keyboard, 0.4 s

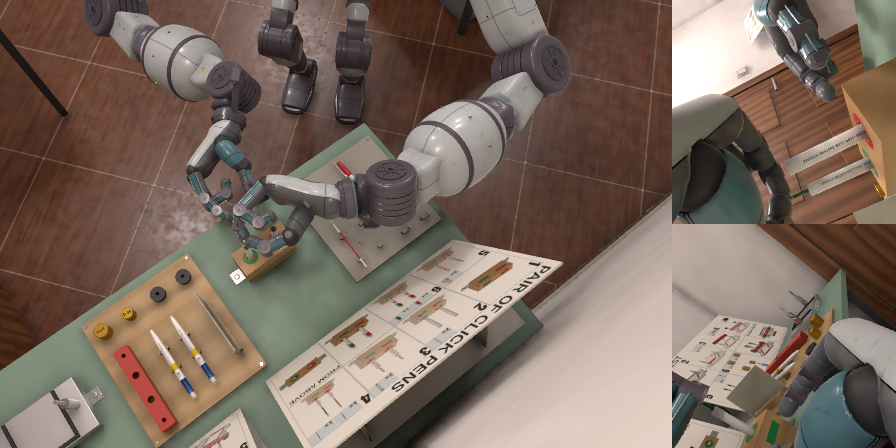R -172 986 395, 54 5 -84, -84 0 -54, 17, tips 21 32 154, 23 84 155, 9 54 93. L -146 899 296, -71 9 -70, 71 7 -70, 0, tips 24 -49 133, 28 -64 136, 9 -54 86. Base. Camera 1838, 0 94 34, 100 0 0

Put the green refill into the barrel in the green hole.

R> x1 L> d1 f3 w1
